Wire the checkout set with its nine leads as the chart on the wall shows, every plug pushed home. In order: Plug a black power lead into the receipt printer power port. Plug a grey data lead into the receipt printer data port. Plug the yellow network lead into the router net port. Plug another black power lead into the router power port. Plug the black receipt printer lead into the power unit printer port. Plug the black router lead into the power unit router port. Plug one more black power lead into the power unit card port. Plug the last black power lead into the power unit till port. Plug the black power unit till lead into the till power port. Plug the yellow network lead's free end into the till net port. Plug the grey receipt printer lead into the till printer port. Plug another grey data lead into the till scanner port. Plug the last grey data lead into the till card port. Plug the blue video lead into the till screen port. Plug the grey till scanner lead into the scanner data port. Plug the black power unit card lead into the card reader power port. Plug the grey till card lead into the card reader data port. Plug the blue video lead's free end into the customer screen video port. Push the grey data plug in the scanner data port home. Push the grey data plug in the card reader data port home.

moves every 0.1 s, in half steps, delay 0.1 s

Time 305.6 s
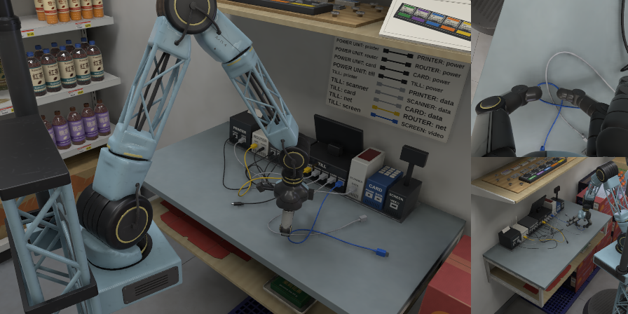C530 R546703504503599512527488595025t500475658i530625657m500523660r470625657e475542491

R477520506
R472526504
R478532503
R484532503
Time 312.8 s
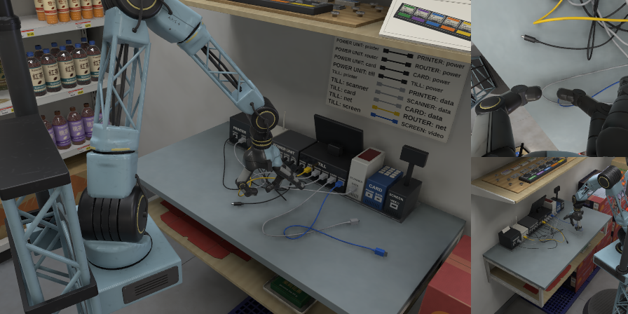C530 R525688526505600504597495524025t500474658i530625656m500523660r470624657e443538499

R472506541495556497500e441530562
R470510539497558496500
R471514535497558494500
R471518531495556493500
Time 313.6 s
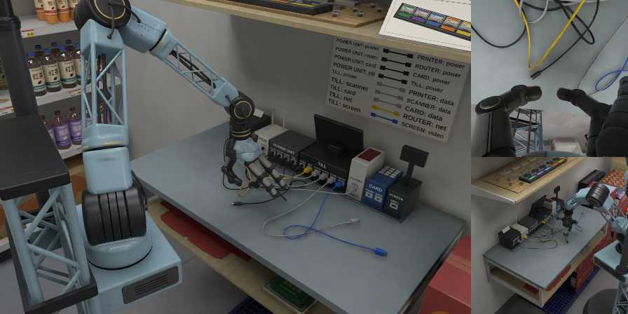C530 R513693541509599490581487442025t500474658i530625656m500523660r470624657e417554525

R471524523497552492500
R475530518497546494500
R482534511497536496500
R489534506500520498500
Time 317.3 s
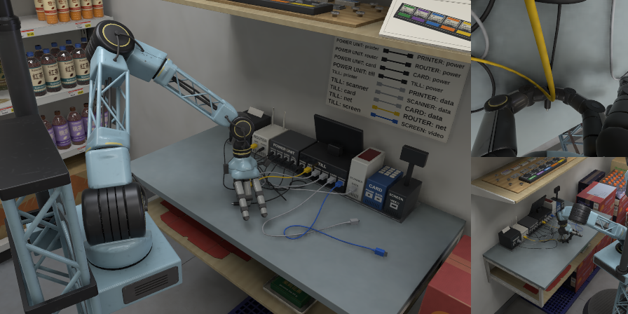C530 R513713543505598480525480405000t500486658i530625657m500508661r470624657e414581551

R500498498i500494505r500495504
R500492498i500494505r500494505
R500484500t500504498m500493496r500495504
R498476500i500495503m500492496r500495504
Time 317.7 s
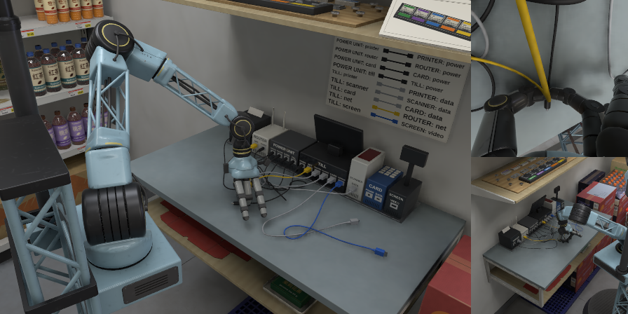C530 R513712543505598480525479406000t500486658i530619662m500507660r470619662e413580550

R498470500t500505497i500495504m500491495r500495503
R500466500
R502470500t500506497i500496503m500490494r500497502
R502478500m500489494r500498502
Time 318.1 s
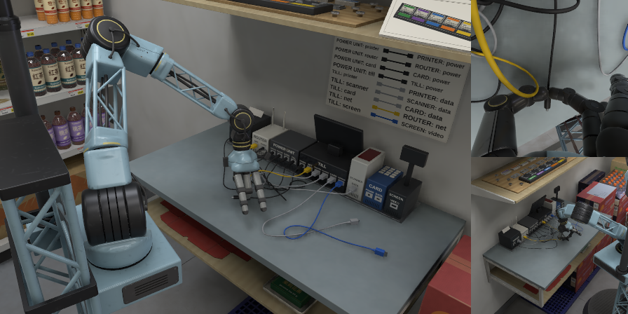C530 R513705543505598480525479406000t500486658i530614665m500507660r470613665e411577548

R500486498t500507496i500496502m500489493r500497502
Ri500497502m500488493r500497502
Rt500508496m500487492r500497502
Rt500509495i500498502m500486491r500497502
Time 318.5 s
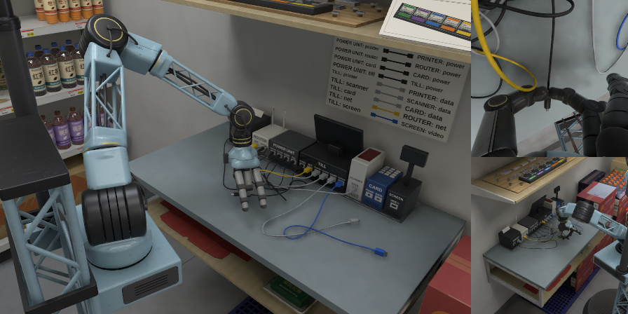C530 R513703543505598480526479406000t500486658i530610668m500507661r470610668e411575546

R500500498i500497502
R495492485500496500500t500510494i500498501m500485490
R493482471498488498500m500484490
R503474465495472497500m500483489e486476476
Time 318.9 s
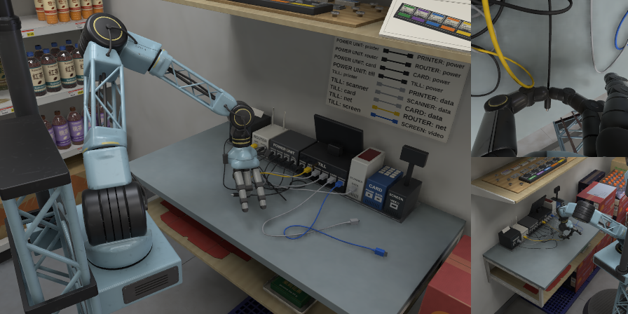C530 R512702541506598480528479406000t500486658i530607670m500507661r470608669e410575545

R515474467491458497500t500511494
R526478475489448498500t500511493i500499501m500482488r500499501
R531480481489446496500
R534482486489446496500t500512493i500498501m500480487r500498501
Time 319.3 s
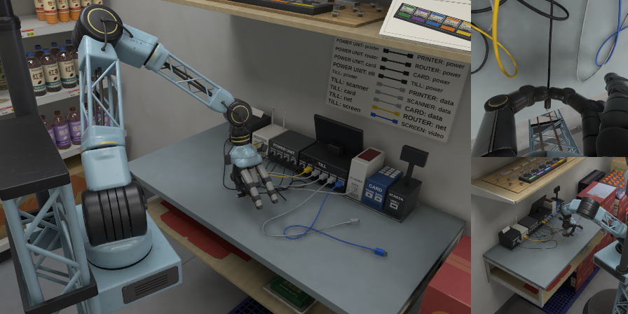C530 R516697535515596478556474421000t500487658i530607670m500507661r470607670e409568540

R537482488491446495500
R541480487491444495500t500513492i500498501m500479486r500497501
R540478485493444493500t500514491i500498501m500478484r500498501
R541480487493446493500
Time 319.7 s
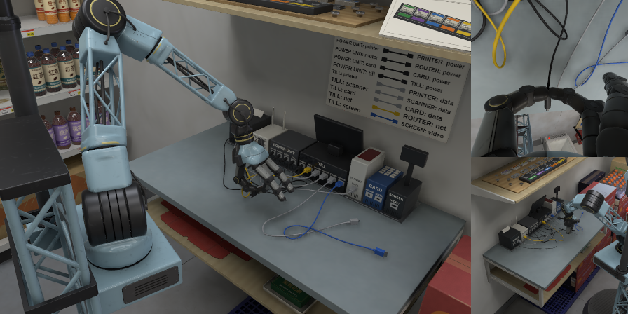C530 R525693532526594480582467452000t500487658i530605671m500507661r470604671e413560532

R541482487495446495500t500515490i500498501m500477483r500498501
R545484491495444495500
R545486491497444496500t500516490i500497501m500476482r500497502
R546488495497448496500e566456435
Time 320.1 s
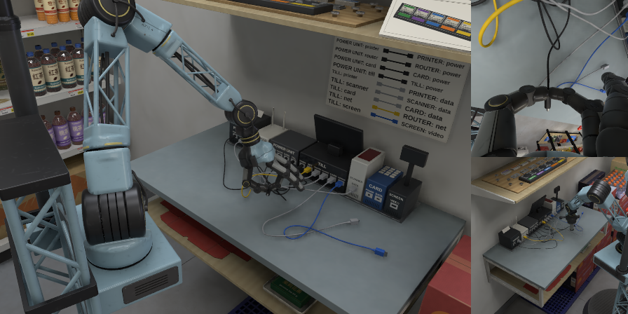C530 R534689530536593490593463491000t500487658i530603672m500507661r470602672e423549521

R546488495499450496500t500516489i500497502m500474481r500497502e562466442
R540492498500454498500e557474450
R536494500500460500500t500517488i500498502m500473479r500498501e557478454
R535496501500464500500e558482456
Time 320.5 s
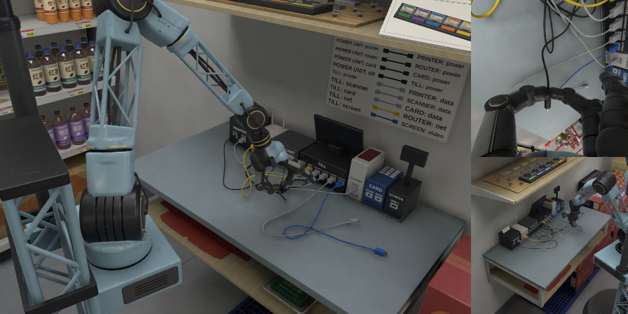C530 R543687530539592503589462525000t500487658i530600674m500507661r470600674e436542508

R533498501502466500500t500518488i500497501m500472478r500497501e556484457
R531498501502468500500e552488459
R531498501502468500500t500519487m500471477r500497501e551490463
R531498501502468500500i500498501r500498501e549494466
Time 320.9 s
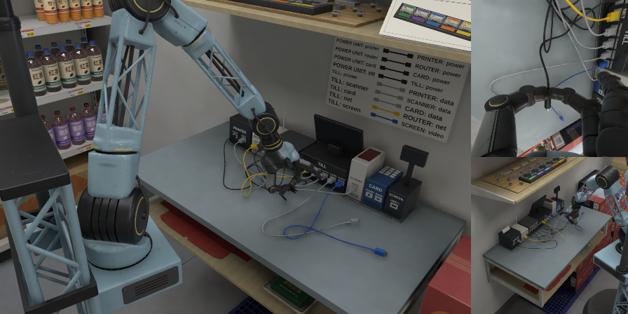C530 R550687530537592513580462547000t500487658i530597675m500507661r470597675e448539500

R531500501500468502500e550498472
R531500503500468502500e547500476
R533500503502466500500e544504485
R535502501502464500500e543508491
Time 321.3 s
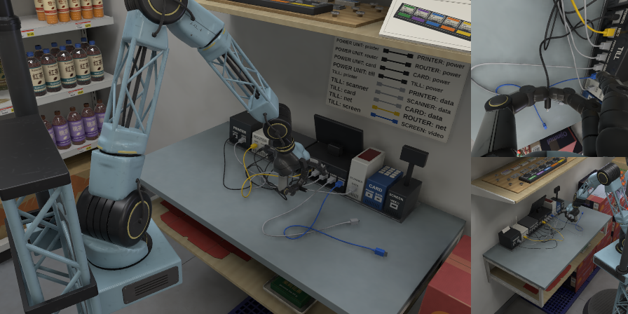C530 R557687531532592521566462564000t500487658i530595676m500507661r470595676e458538495

R537502502502464502500e549510490
R539504502500462502500
R545504501502456502500
R549506500502452502500
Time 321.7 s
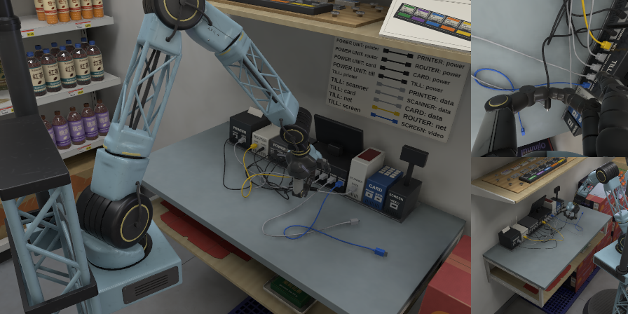C530 R565687532524592530546462580000t500487658i530595676m500507661r470595676e468540493

R555506499502448502500
R557506499503446504500e577534502
R558508497503444504500e580540503
R558510495505444503500e583544501
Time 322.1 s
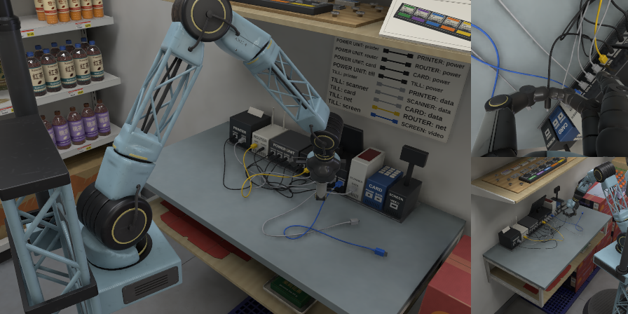C530 R576688532509592538512461591000t500487658i530595676m500507661r470595676e483546492

R556510493505444503500e585548497
R556510493507444503500e585554497
R558514495507444503500
R560516492505446505500
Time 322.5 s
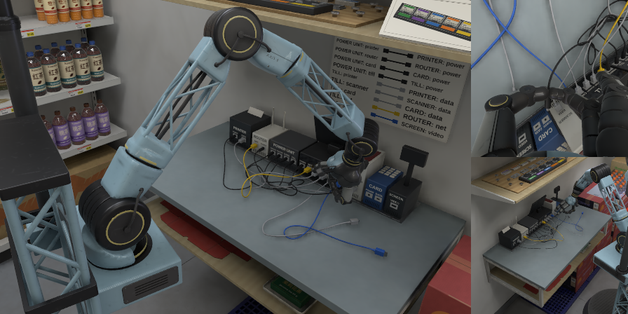C530 R588690531490591541474458587000t500487658i530595676m500507661r470595676e501556492

R560518496505446505500
R562522498505446507500
R559530505505452507500
R557536513505460505500e572598509
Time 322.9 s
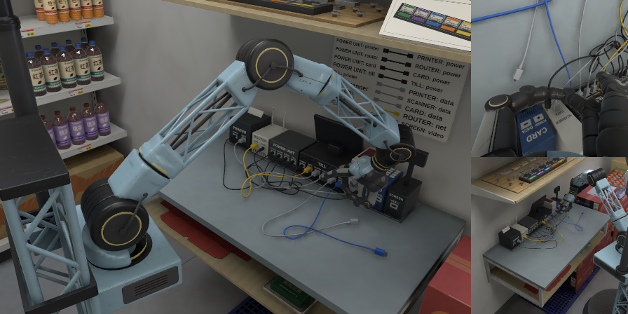C530 R601694530470588536444453568000t500487658i530595676m500507661r470595676e520573491

R545534517503474504500
R529528518502488502500
R514516512502496500500
R505506505
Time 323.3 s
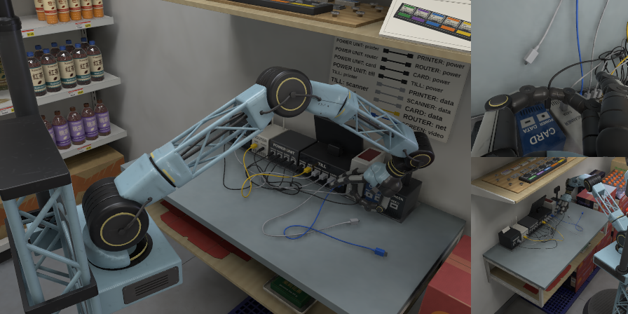C530 R609701534462587532434450556000t500487658i530595676m500507661r470595676e532590493

hold
hold
R504500499
R508502501500498498500t500516489i500499500m500474481r500499501
R512504502t500513492m500478485
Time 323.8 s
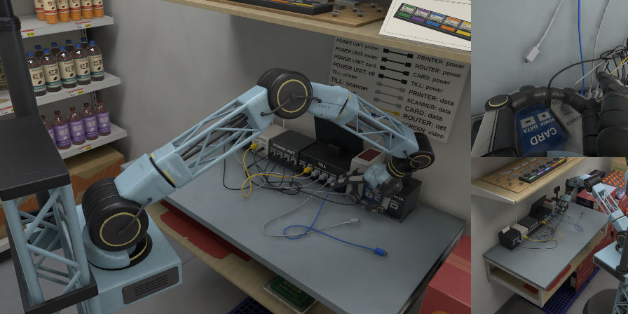C530 R610701534462587532434450556000t500487658i530595676m500507661r470595676e533592493

R513504504500496500500t500512493m500481487
R513504506t500510494m500483489
R513502506m500484490
R507502507t500509495m500485491
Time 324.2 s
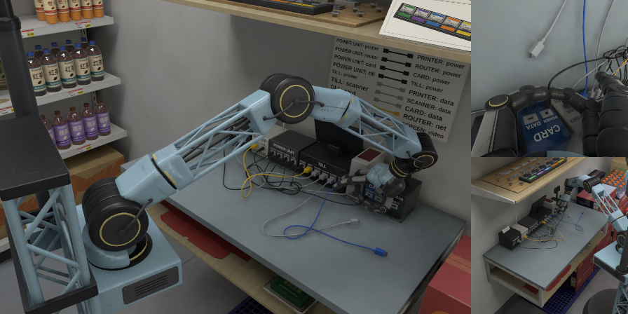C530 R612702535462587531433451555000t500487659i530594676m500507661r470594677e535595493

R503502506t500508495m500486491
R501504506m500487492
R501502504
R503500504i500501500
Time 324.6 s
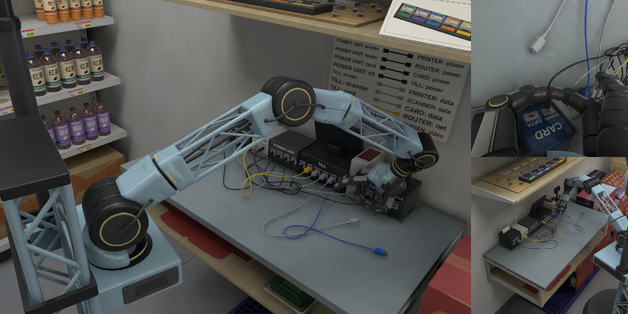C530 R613703536462587531433451555000t500487659i530594676m500507661r470594677e536597494

R503500504r500500499
R503500504
hold
Rt500507496m500488493r500501500
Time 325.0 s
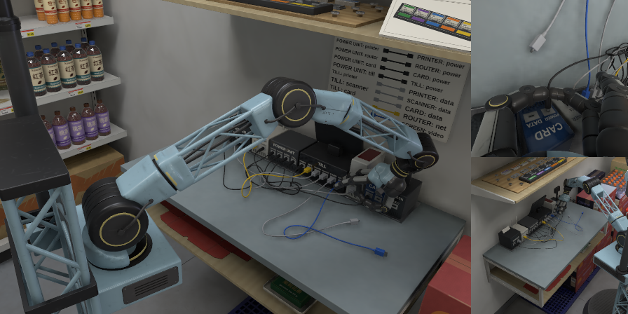C530 R614703537462587531433451555000t500487659i530595676m500507661r470594676e536598494

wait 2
R502496502504498497500
R503494504506496499500
R501492504508494499500
R501492504508494499500
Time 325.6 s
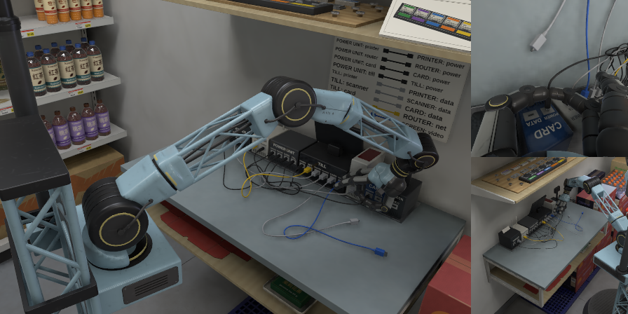C530 R614702537462587533432450553000t500487659i530595676m500507662r470595676e536597493

R501490504508496499500
R503492504506496499500
R503494504504496499500
hold
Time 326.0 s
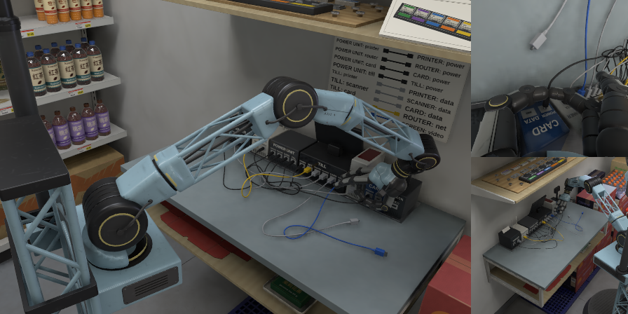C530 R613701537461585536430448548000t500486660i530595676m500507661r470595676e536597491

hold
hold
hold
R505498507
R508498511
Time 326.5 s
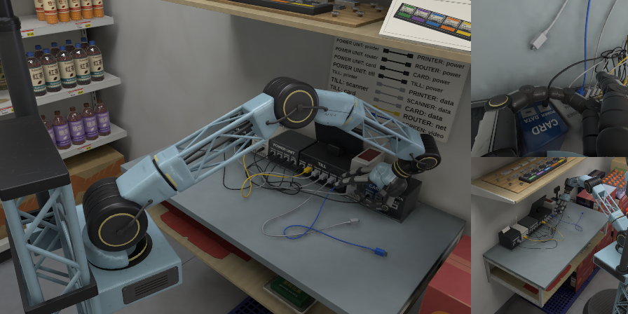C530 R613701537461585536429447547000t500486660i530595676m500507661r470595676e537597491

hold
R506496511
R506496511
hold
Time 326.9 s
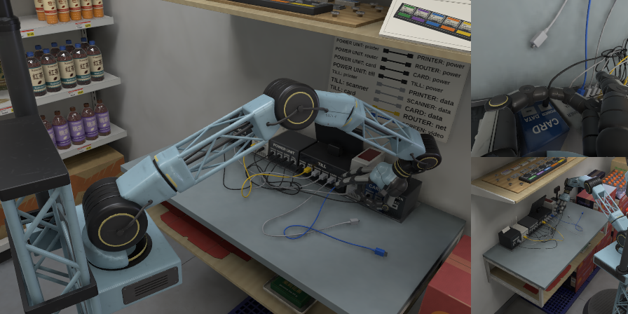C530 R614701537461585536429447547000t500486660i530595676m500507661r470595676e537598491

R508496511
hold
hold
R503498508
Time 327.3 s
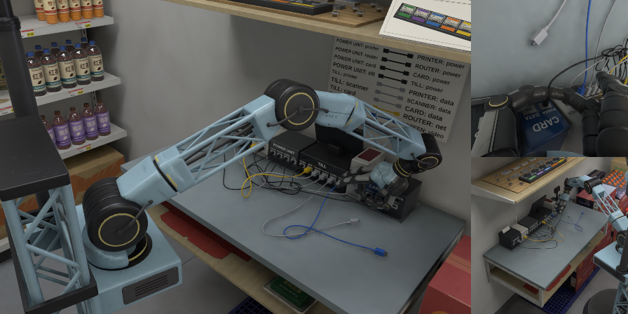C530 R615701538461585536429447547000t500486660i530595676m500507661r470595676e537598491

hold
hold
R503498508
R506498509
R506498511
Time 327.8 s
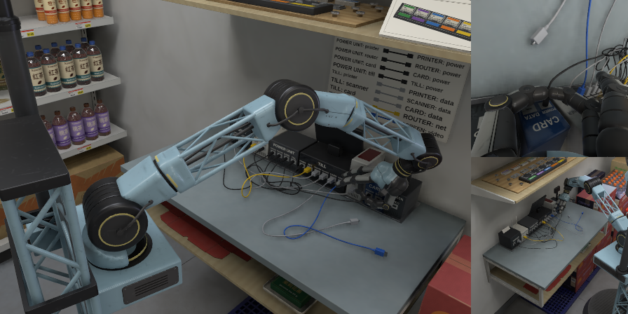C530 R615701538461585536429447547000t500486660i530595676m500507661r470595676e537599491

hold
R506498511
R508498511
hold
R508498513502500498500
hold
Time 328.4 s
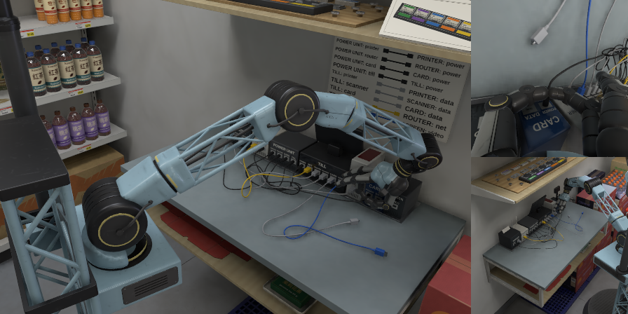C530 R615701538461585536429447547000t500486660i530595676m500507662r470595676e538599491

hold
R504498510
R501498506t500504496i500508496m500495495r500508496
R498498502500500498500t500495499i500519489m500507498r500519490
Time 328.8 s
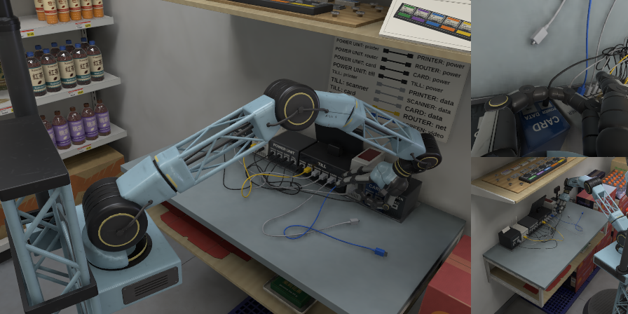C530 R615701538462585536429448548000t500486660i530595676m500507661r470595676e537598491

R498498500t500490499i500522486m500515499r500522486
R498496498498498498500t500489499i500519487m500516500r500520486
R499494496t500489500i500513491r500511490
R501488494500500498500t500495499i500508494m500504500r500510491
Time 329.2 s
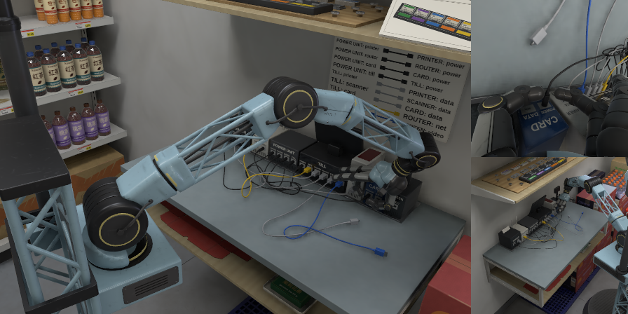C530 R614701538462586535429449548020t500477658i530618662m500520660r470617664e537597491

R504480489500500498500t500499500i500504496m500501500r500508493
R507470483t500501500r500505496
R509462478498502498500i500501499r500505496
R504460473495508493500
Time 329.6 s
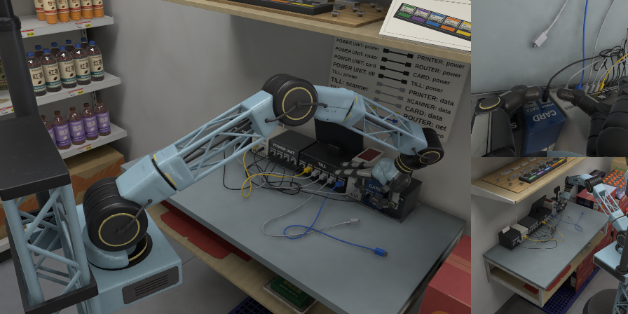C530 R616695534464586535428450549025t500475658i530624657m500523660r470624658e535593489

R493470471492516489500
R473494472487524484500
R457516472485530480500e427414524
R445524470482530479500
